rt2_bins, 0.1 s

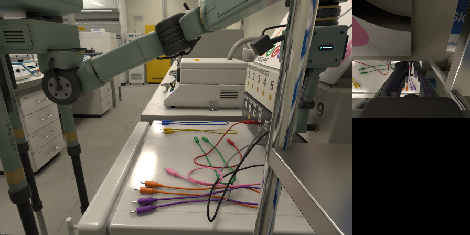R 800 -244 183, 4 1 -100, 9 -100 -1, 10. Base. Camera 638 -609 309, -12 94 -33, 99 13 0

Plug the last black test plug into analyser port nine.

0 129 128 128 128 128 127 255 128 128 128
